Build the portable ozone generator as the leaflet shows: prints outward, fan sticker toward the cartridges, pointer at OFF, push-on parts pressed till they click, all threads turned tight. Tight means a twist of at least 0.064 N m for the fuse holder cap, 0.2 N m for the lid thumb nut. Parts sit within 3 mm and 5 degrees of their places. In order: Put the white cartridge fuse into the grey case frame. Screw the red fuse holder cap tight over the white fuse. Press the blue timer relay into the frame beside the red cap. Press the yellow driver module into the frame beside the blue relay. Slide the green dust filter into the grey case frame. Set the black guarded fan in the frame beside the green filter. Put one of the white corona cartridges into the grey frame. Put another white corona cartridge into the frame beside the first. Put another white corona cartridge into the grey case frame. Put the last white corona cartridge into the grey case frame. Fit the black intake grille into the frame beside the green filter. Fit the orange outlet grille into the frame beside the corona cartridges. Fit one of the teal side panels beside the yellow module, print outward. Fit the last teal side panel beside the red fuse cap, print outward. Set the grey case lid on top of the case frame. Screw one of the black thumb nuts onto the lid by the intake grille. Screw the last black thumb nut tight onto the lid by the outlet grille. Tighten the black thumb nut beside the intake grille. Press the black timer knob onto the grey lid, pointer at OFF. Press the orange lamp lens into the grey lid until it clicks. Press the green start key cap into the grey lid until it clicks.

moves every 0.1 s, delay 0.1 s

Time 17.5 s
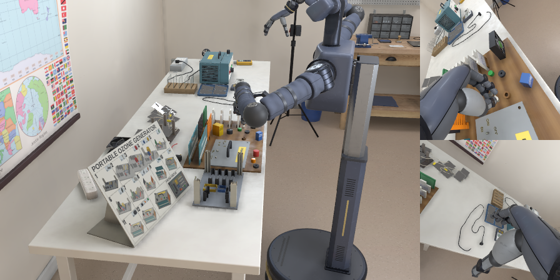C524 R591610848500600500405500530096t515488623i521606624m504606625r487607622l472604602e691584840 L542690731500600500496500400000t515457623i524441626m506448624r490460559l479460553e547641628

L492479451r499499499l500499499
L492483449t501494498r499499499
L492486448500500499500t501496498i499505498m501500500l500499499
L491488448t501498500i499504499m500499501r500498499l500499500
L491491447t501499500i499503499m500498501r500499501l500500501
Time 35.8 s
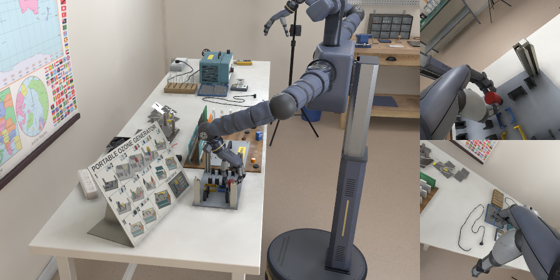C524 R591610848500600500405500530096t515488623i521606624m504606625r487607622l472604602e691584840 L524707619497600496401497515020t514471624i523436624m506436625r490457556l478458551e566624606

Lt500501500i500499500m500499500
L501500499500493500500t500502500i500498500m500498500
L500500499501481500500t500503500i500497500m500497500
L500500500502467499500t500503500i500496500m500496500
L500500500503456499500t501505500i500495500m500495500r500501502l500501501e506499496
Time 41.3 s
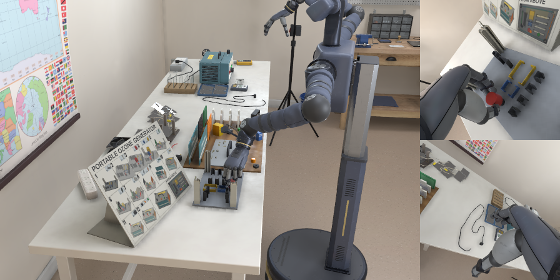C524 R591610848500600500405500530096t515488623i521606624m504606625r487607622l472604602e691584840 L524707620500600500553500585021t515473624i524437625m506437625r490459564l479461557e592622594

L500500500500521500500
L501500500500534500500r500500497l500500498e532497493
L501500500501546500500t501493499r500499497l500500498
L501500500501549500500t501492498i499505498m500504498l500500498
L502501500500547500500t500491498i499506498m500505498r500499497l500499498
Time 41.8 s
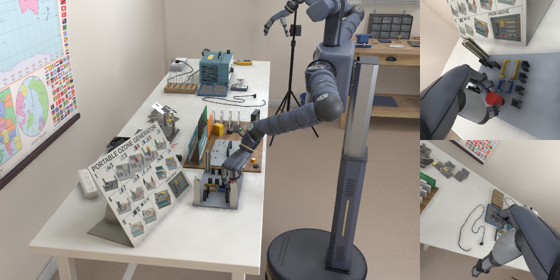C524 R591610848500600500405500530096t515488623i521606624m504606625r487607622l472604602e691584840 L524707620501600500586499550021t515473624i524437625m506438625r490459559l479460554e604620592

L501501500500539500500i499507498
L500500500501526501500r500499498
L501500500501516501500l500499499
L501500499500513500500r499499499
L501500499500512500500e492491502
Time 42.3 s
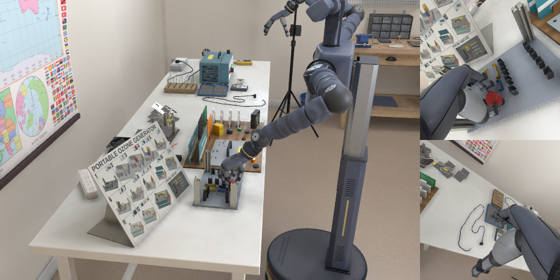C524 R591610848500600500405500530096t515488623i521606624m504606625r487607622l472604602e691584840 L524707620500600500600500492020t515473624i524437625m507438625r490458556l478459551e608612592

L501500500500512500500
L501500500500512500500e491489502
L501500499500512499500
L501500499500512499500
L501500499500514500500
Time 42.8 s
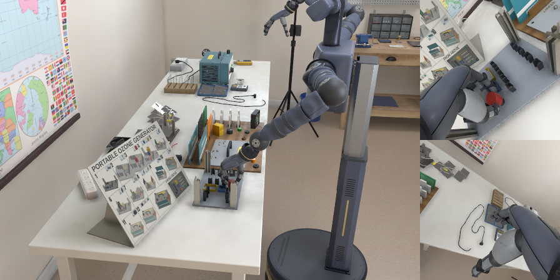C524 R591610848500600500405500530096t515488623i521606624m504606625r487607622l472604602e691584840 L524707620500600500595500469020t516472624i524437625m507438625r489457556l478459551e603606594

L501500499500517500500
L501500499500520500500
L501500499501520500500
L501500499501520500500
L501500499500525499500
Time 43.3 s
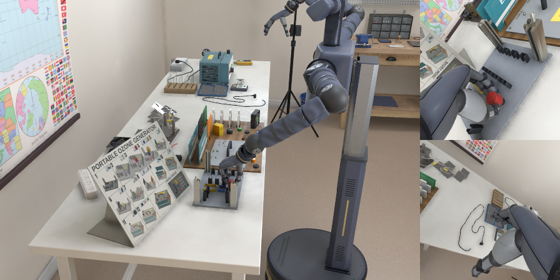C524 R591610848500600500405500530096t515488623i521606624m504606625r487607622l472604602e691584840 L524707620500600500581500441020t516472624i524437625m507438625r489457556l478459551e606614592

L501501499500538499500
L501501499500549499500
L501500499500553500500
L501500499500553499500
L500500499500554499500
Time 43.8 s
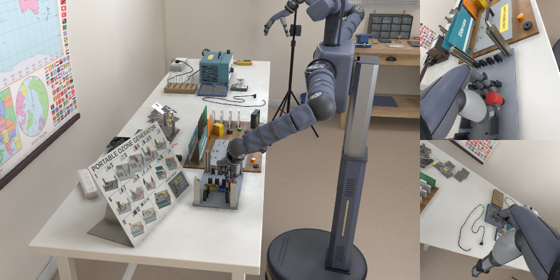C524 R591610848500600500405500530096t515488623i521606624m504606625r487607622l472604602e691584840 L524707620499600500522500402020t516472624i524437625m507437625r489457556l478459551e594621594

L500500499500554499500
L500500498499554499500
L500500498499554499500
L500500498499554499500
L500500498499545499500
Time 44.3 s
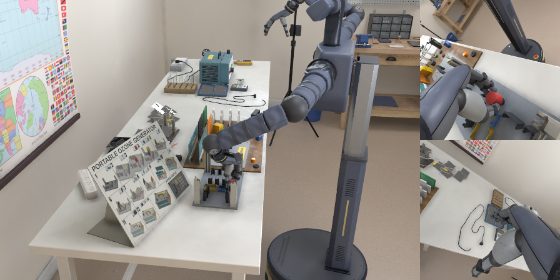C524 R591610848500600500405500530096t515488623i521606624m504606625r487607622l472604602e691584840 L524707620499600501430500428020t515472624i524437625m507437625r489457556l478459551e574625601

L499500499499525499500
hold
hold
L499500498499500500500
hold
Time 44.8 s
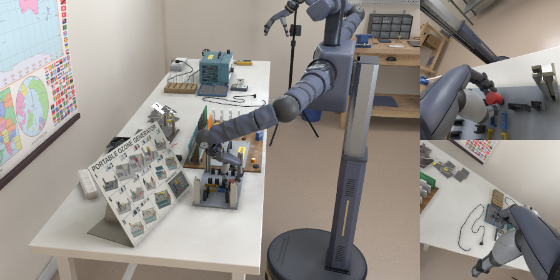C524 R591610848500600500405500530096t515488623i521606624m504606625r487607622l472604602e691584840 L524707620500600501407500463020t515472624i524437625m507437625r489457556l478459551e568626605

Lt499495499i499504499m500504499
L500500499499501500500t500499500i500501500m500501500
L500500499499498500500t500501500i500499500m500499500
L499500499500487500500t500502500i500497500m500497500
L500500499500473500500t500504500i500496500m500496500
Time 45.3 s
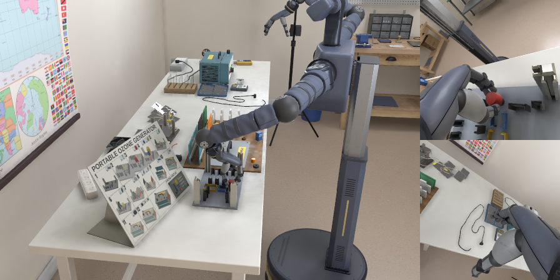C524 R591610848500600500405500530096t515488623i521606624m504606625r487607622l472604602e691584840 L524707620500600500407500463022t515473624i524436626m507436626r489457556l478459551e569626604

L500500499500459500500t500506500i500492500m500493500r500501501l500501501
L501500499500451500500t500503500m500493499r501503503l501502503
L501499500500448500500i500496500m500496500r500502506l501502505
L501499500500447500500r500501504
Re499500500 L500499500501446501500r500500503e542490484
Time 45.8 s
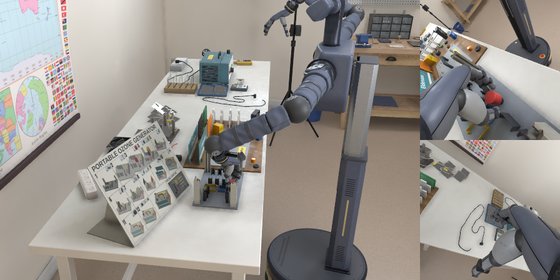C524 R591610848500600500405500530096t515488623i521606624m504606625r487607622l472604602e691584840 L524707620500600499457500410035t515478624i524428626m507428625r490460559l479461554e579624599

L500499501501446501500r500500502l500500502
L501500501501446501500r500500502
L502500500500449500500r500500502l500500502
L501499501500453500500r500500502
L500500501500457501500r500500502l501500502
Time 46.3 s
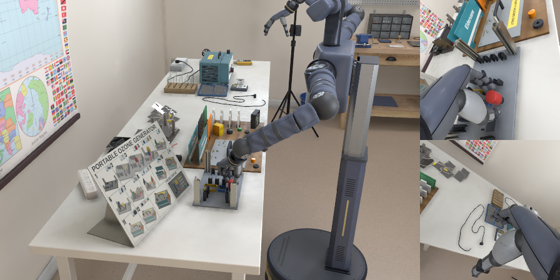C524 R591610848500600500405500530096t515488623i521606624m504606625r487607622l472604602e691584840 L524707619501600500551499414035t515478624i524428626m507428626r490460563l478461557e600618593

L500500501500469501500r500500502
L500499501500482501500
L500499501500489501500
L500500500500491500500
L500500500500492500500
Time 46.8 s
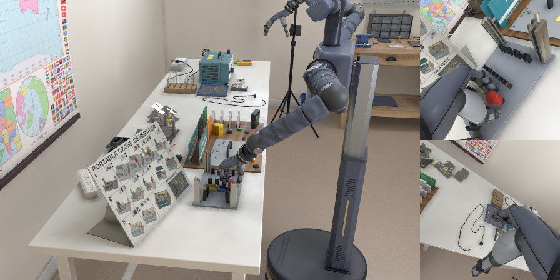C524 R591610848500600500405500530096t515488623i521606624m504606625r487607622l472604602e691584840 L524707619500600500587500450035t515478624i524428626m507428626r490460566l479461559e605611593

L500500500500492500500
L500500500500491500500
L500500500500491500500e492488503
L501500501500492500500
L500500501500492500500
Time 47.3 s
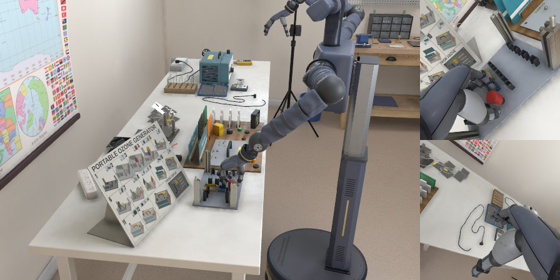C524 R591610848500600500405500530096t515488623i521606624m504606625r487607622l472604602e691584840 L524707619500600500594500465035t515478624i524428626m507428626r490460566l479461559e602605594

L500500500500491500500e503502499
L500500500500491500500
L501500499500487500500
L500500500500479500500e516519495
L499500500500474500500
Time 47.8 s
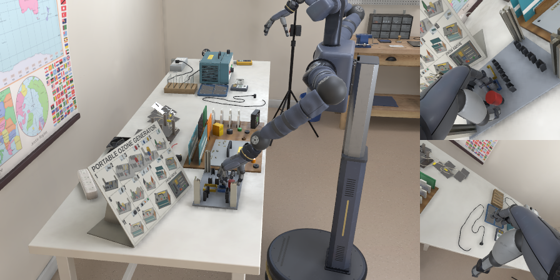C524 R591610848500600500405500530096t515488623i521606624m504606625r487607622l472604602e691584840 L524707620500600500598500482035t515478624i524428626m507428626r490460566l479461559e605607593

L499500500500472500500
L499500500500464500500
L500500500500454500500
L499499501500448500500
L499500501499447500500
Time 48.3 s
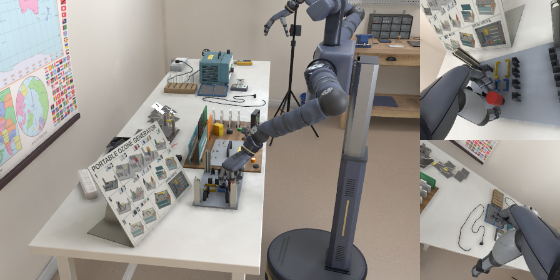C524 R591610848500600500405500530096t515488623i521606624m504606625r487607622l472604602e691584840 L524707619500600501590500543035t515478624i524428626m507428626r490460566l479461559e604616592

L500500501499455499500
L500500500499466499500
L501501500500479499500
hold
hold
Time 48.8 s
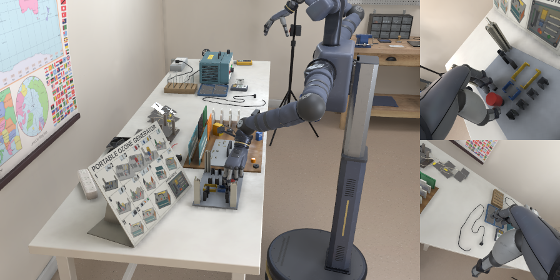C524 R591610848500600500405500530096t515488623i521606624m504606625r487607622l472604602e691584840 L524707620499600500540500592035t515478624i524428626m507428626r490460566l479461559e588621595

hold
L500500500500500500500i500503500m500502500
Lt500496501i500506500m500506500
Li500506500
Li500506500m500506500
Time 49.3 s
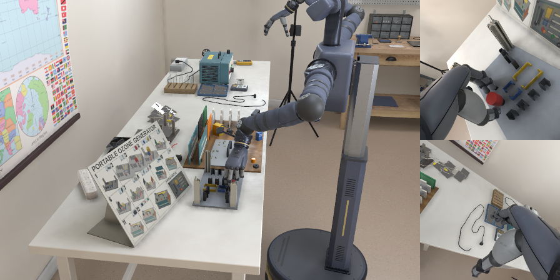C524 R591610848500600500405500530096t515488623i521606624m504606625r487607622l472604602e691584840 L524707619500600500538500592032t515477624i524431626m507430626r490460566l479461559e588622596

Lt500494500i500506500m500506500
Lt500494500i500506500m500506500
Lt500498500i500507500m500506500
Lt500495499i499503499m499502499
Lt501490497i499504498m499503498r500500498l500500499
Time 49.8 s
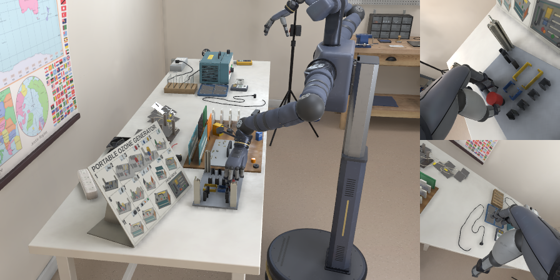C524 R591610848500600500405500530096t515488623i521606624m504606625r487607622l472604602e691584840 L524707619500600500538500592021t515474626i525438627m507438627r490460566l479461559e588622596

Lt501485495i498505497m499505496r500500497l500500497
Lt501486496m500505497l501500497
L500500500500508500500i499507498r500500497
L500500500500519500500i499507498r500500497l501499498
L500500500500533500500l500500498
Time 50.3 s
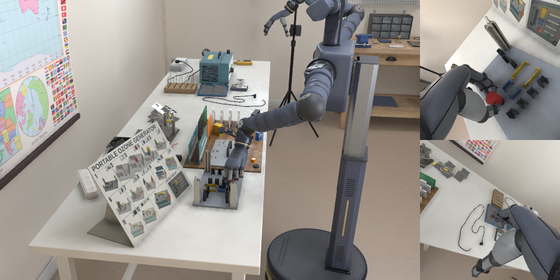C524 R591610848500600500405500530096t515488623i521606624m504606625r487607622l472604602e691584840 L524707620500600500546500589019t515472624i524438625m506438625r490460562l479461556e589621595

L500500500500544500500r500500497l500500498e537491492
L500500500500550500500l500500498
L500500500501552500500r500499497l500499498
L501500500501545500500
L501500500500535501500
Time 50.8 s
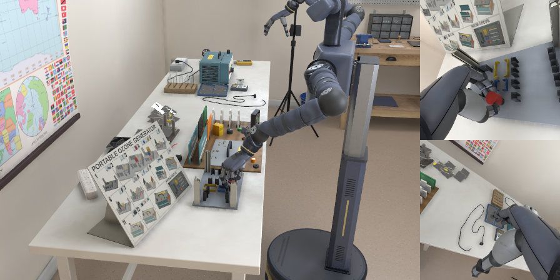C524 R591610848500600500405500530096t515488623i521606624m504606625r487607622l472604602e691584840 L524707620501600500597499525019t515472624i524437625m506438625r490460558l479460553e605615592

L501500500500528500500t501488497r500499498l500499498
L501500500501526500500
L501500500501521500500
L501500500500514500500r499498499l500499500e490486503
L501500500500510500500
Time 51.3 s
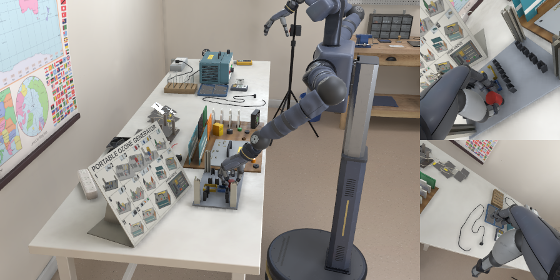C524 R591610848500600500405500530096t515488623i521606624m504606625r487607622l472604602e691584840 L524707620500600500598500478019t515471624i524437626m506437625r490459556l478459551e603606594

L501500500501508500500e486486505
L500500497499507500500e494496502
L500500498499508500500
L501500499500509500500
L501500500501509500500
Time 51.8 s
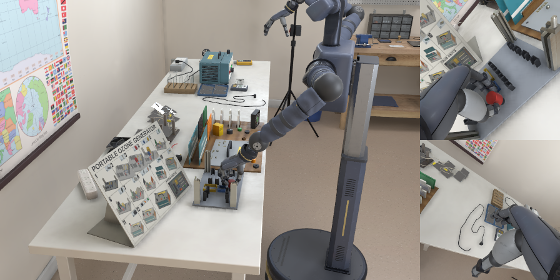C524 R591610848500600500405500530096t515488623i521606624m504606625r487607622l472604602e691584840 L524707620500600499593500463019t516472624i524437626m506438625r490457556l478458551e601604594

L501500500500509499500
L501500500500510499500e505508498
L501500500500510500500
L501500500500510500500
L501500500500519499500
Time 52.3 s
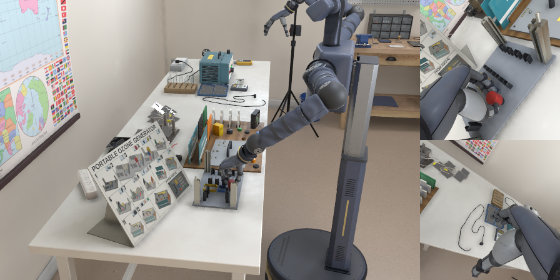C524 R591610848500600500405500530096t515488623i521606624m504606625r487607622l472604602e691584840 L524707620500600500585500448019t515471624i524437626m506437625r490457556l478458551e604610593

L501500500500532499500
L501500500500540500500
L501500500500546500500
L500500500500551500500
L500500499500553500500
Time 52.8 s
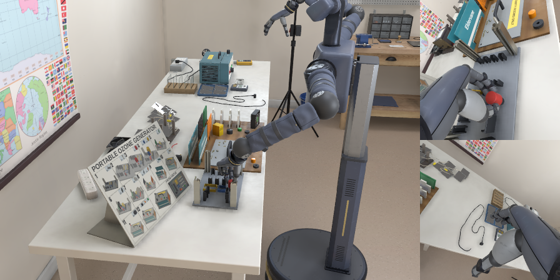C524 R591610848500600500405500530096t515488623i521606624m504606625r487607622l472604602e691584840 L524708620500600500535500406019t515471624i524437626m506437625r490457556l478458551e599618593

L501500499500553500500
L501500499500552499500
L500500499499546499500
L500500499499526499500
L501499499500508500500
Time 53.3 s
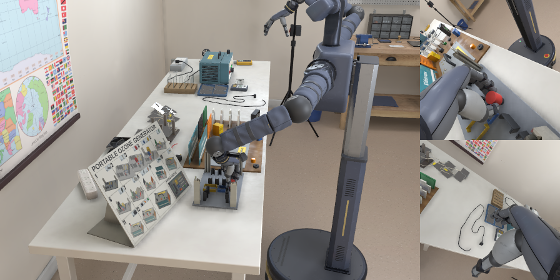C524 R591610848500600500405500530096t515488623i521606624m504606625r487607622l472604602e691584840 L524708620500600500448500414019t515471624i524437626m506437625r490457556l478458551e578624599

L501499499500501500500
hold
Lt501493499i499505499m500504499
L500500499499500500500t500498500i500501500m500501500
L501500499499498500500t500501500i500499500m500499500
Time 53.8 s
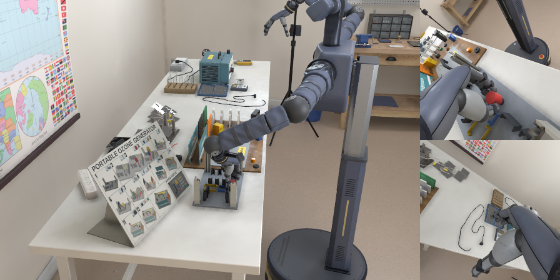C524 R591610848500600500405500530096t515488623i521606624m504606625r487607622l472604602e691584840 L524708620500600500446501416020t514471625i524437626m506437625r490457556l478458551e576625600

L501500499500490500500t500502500i500498500m500498500
L501500499500479500500t500504500i500497500m500497500
L500500500500468500500t501505500i500493500m500494500r500500501l500500501
L500500501500460501500t501505500i500493500m500493500r500502504l501502503
L501500500500457501500r500501503l501503504
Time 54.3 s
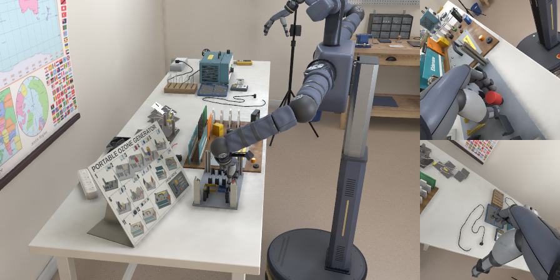C524 R591610848500600500405500530096t515488623i521606624m504606625r487607622l472604602e691584840 L524708619501600500479500402030t514476625i524431626m506431626r490457556l478458552e582623598

L501499500500456501500m500498500r500502506l500501504e536489488
L501499501500456500500r500500504l500500502
L500499501501456501500r500500504l500500502
L500500500500456501500r500500502
L500500500500458501500i499501500r500500502l500500502
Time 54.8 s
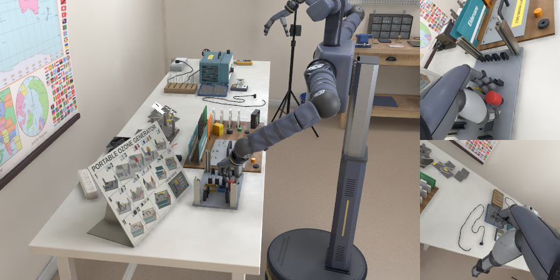C524 R591610848500600500405500530096t515488623i521606624m504606625r487607622l472604602e691584840 L524708619500600500556500417036t515478625i524428626m506428626r490459563l478460556e599617593

L500499501500467501500r500500502
L500499501500478501500r500500502l501500502
L499499501500489500500
Lr500501501
Ll500501501
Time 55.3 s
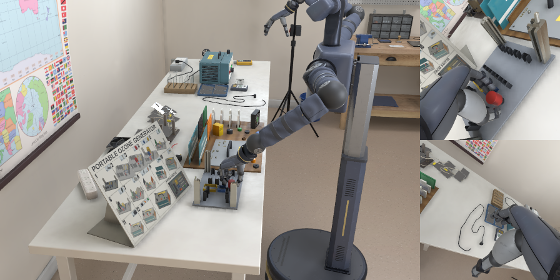C524 R591610848500600500405500530096t515488623i521606624m504606625r487607622l472604602e691584840 L524707620500600500586500449035t515478625i523429626m506428626r490459566l479460559e604610593

hold
Lt500494500i500507500m500506500
hold
Lt500494500i500507500m500506500
Lt500495500i500507500m500506500
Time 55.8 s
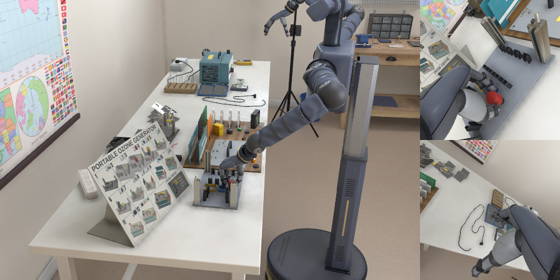C524 R591610848500600500405500530096t515488623i521606624m504606625r487607622l472604602e691584840 L524707620500600500586500449025t515474625i524434626m506433626r490460566l478461560e604609593

Lt500495500i500503500m500506500
Lt500500499i500502499m500506500
Lt500496499i499505499m500502499
Lt501491498i499508498m500503498r500500498l501499498
L501501499500503500500t501489497i499508498m500504497r500500497
L501501499500513500500t501490498l501499497
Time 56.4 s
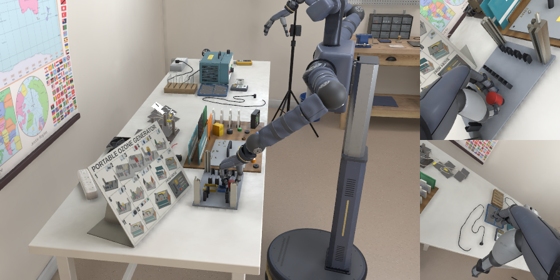C524 R591610848500600500405500530096t515488623i521606624m504606625r487607622l472604602e691584840 L524707620500600500586500449020t515472625i524437626m506437626r490460565l479461559e604609593

L501501499500525500500r500500497
L501501500500539500500t501490497i499508497r500500497l501500498
L501501500500548500500t501489497i499509497m500505498l500500498
L500500500501552499500m500506498r500500497l500500498
L500500500500552499500l500500498
